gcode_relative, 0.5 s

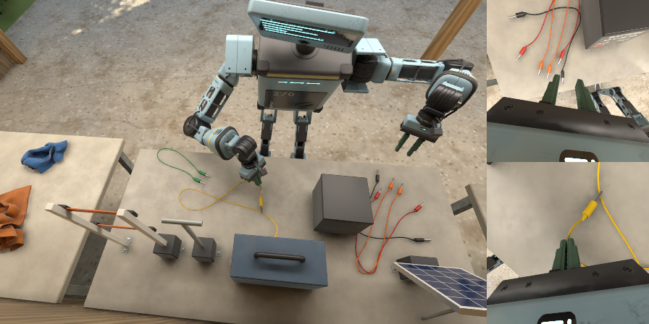R 477 -139 50, 20 28 -94, 83 -56 1, 2. L 394 384 232, 32 -15 -94, -40 -91 1, 31. Base. Camera 932 -137 997, -50 -7 -86, -9 100 -2

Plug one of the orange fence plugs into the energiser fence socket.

T1 G91 G1 X-90.5 Y47.9 Z-22.2 A0.0 B0.0 C0.0 S0.5
